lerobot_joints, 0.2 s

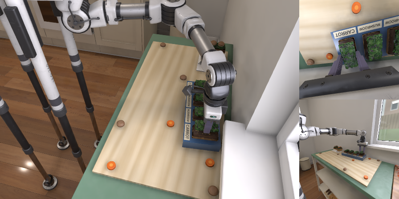R joints -7 94 95 84 86 86 111, 724 -328 903, 0 0 -100, 12 99 0, 39. Torso joints 651. Base. Camera 547 -846 1545, -3 70 -71, 100 4 0
{"j1.pos": -7.3, "j2.pos": 93.9, "j3.pos": 95.1, "j4.pos": 83.5, "j5.pos": 85.9, "j6.pos": 85.5, "j7.pos": 110.8, "grip.pos": 36, "t1.pos": 651.0, "forward.pos": 0.0, "left.pos": 0.0, "turn_left.pos": 0.0}

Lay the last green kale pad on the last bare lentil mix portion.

{"j1.pos": -7.6, "j2.pos": 93.1, "j3.pos": 95.6, "j4.pos": 83.8, "j5.pos": 86.5, "j6.pos": 84.5, "j7.pos": 110.8, "grip.pos": 35, "t1.pos": 651.0, "forward.pos": 0.0, "left.pos": 0.0, "turn_left.pos": 0.0}
